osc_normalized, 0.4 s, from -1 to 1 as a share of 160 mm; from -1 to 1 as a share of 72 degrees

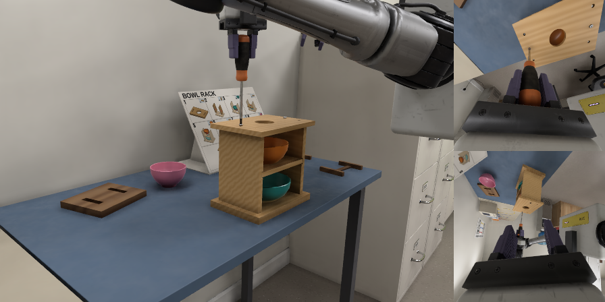R 452 -285 436, -11 67 -74, -90 -38 -21, 50. L 403 209 388, 0 0 -100, -61 -79 0, 29. Base. Camera -71 915 368, 57 -79 -24, -81 -59 1

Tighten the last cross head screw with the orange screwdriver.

[0.000, 0.000, 0.000, 0.000, 0.000, 0.000, -0.06, 0.002, 0.001, 0.060, -0.001, 0.002, 0.093, 1.00, 0.000, 0.000, 0.000]
